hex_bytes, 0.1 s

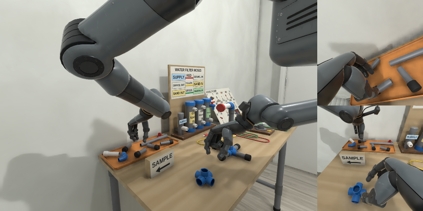R 187 258 498, -44 82 -36, -50 10 86, 17, tips 18 21 123, 25 64 123, 6 44 74, -13 40 66. L -101 265 680, -1 100 -1, 85 0 -53, 35, tips 17 -20 124, 26 -71 125, 6 -73 124, -13 -40 66. Camera 351, -1 16 99, 100 4 0

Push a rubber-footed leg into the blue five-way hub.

7BC81F824800800800C4780080080080080080080080080080080080080980381F800800800C007F28CD83780D7AC81E8007AC81D800800824
